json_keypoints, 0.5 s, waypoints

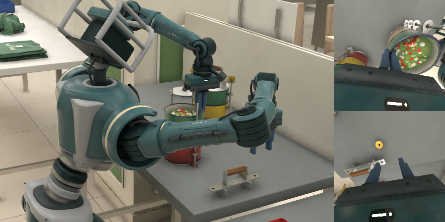R 454 -251 928, 2 -1 -100, 100 1 2, 50. L 380 -13 986, -1 -1 -100, -100 1 1, 5. Base. Camera -504 -1372 1584, 45 82 -35, 88 -48 3
{"right": {"points": [451.6, -250.5, 1047.9, 418.5, -251.7, 927.3, 489.0, -250.7, 928.6]}, "left": {"points": [381.6, -12.5, 1105.8, 367.4, -13.0, 986.0, 392.9, -13.3, 985.7]}, "base": [0.0, 0.0, 0.000]}

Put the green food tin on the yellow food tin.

{"right": {"points": [451.9, -250.2, 1048.3, 418.3, -251.3, 927.9, 488.7, -250.4, 928.8]}, "left": {"points": [381.8, -12.6, 1105.8, 358.5, -13.2, 986.3, 399.9, -13.7, 985.4]}, "base": [-0.4, 0.1, 0.000]}
